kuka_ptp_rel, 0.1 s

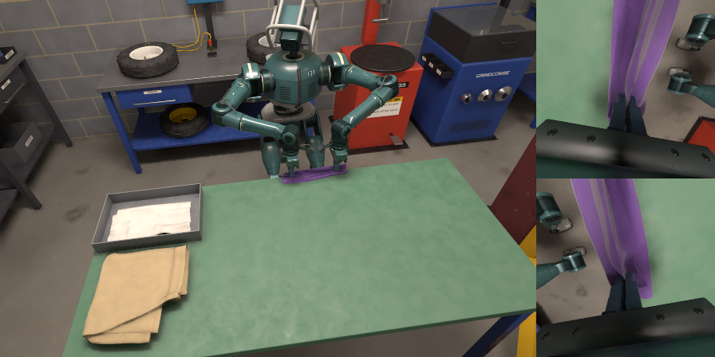R joints 94 31 -99 93 -87 83 -26, 484 -114 841, 1 1 -100, 100 -4 1, 3. L joints 101 24 -108 89 -79 77 -30, 491 85 841, 0 0 -100, -100 4 0, 4. Torso joints 289. Base. Camera 1525 -349 1823, -72 9 -69, 17 98 -5

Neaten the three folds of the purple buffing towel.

R: PTP_REL {A1 -0.06, A2 0.00, A3 -0.03, A4 0.02, A5 -0.06, A6 -0.06, A7 0.03}
R: GRIP(0.0)
L: PTP_REL {A1 -0.05, A2 -0.01, A3 -0.02, A4 -0.01, A5 -0.04, A6 -0.04, A7 0.01}
L: GRIP(0.0)
